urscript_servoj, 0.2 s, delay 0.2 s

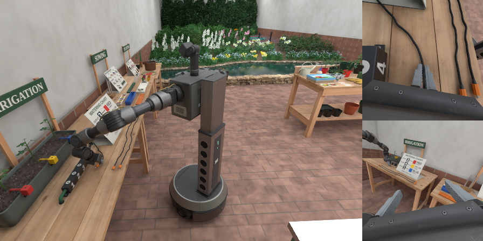R joints 29 78 -27 100 -25 51 -138, 511 -378 285, 35 93 -9, 86 -28 43, 110. L joints 85 88 -120 61 -55 51 7, 318 688 17, 27 -51 -82, -89 -46 0, 5. Torso joints 702. Base. Camera -710 1071 831, 56 -67 -48, -78 -63 -3
servoj([0.5058, 1.3643, -0.4777, 1.7447, -0.4339, 0.8859, -2.4049]) # right
rq_move(0) # right
servoj([1.4846, 1.5421, -2.0884, 1.0650, -0.9525, 0.8858, 0.1192]) # left
rq_move(243) # left
set_torso([0.702])
set_base([0.000, 0.000, 0.0000])

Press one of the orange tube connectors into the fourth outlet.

servoj([1.4834, 1.5408, -2.0891, 1.0636, -0.9507, 0.8873, 0.1197]) # left
rq_move(199) # left
set_base([0.000, 0.000, -0.0001])
